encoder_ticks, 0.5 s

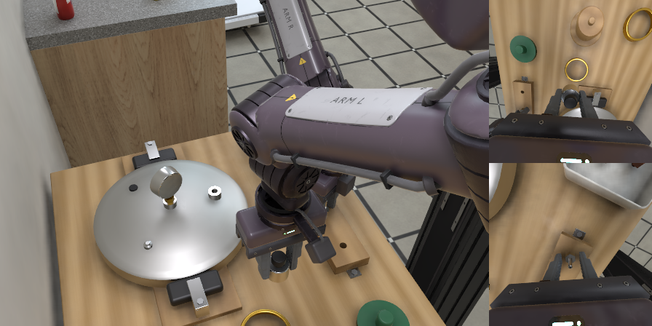R joints 59 3 -123 91 -55 -32 -137, 229 17 39, 0 1 -100, -71 -70 0, 34. L joints 90 55 -125 117 -58 -15 -105, 358 235 182, 0 0 -100, 96 29 0, 33. Torso joints 944. Base. Camera 437 628 779, -6 -71 -70, -100 8 0
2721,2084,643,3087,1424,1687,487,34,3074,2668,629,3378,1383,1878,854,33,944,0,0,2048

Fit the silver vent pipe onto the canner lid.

2727,2087,648,3101,1414,1685,497,0,3075,2668,630,3379,1383,1878,855,0,945,0,0,2048
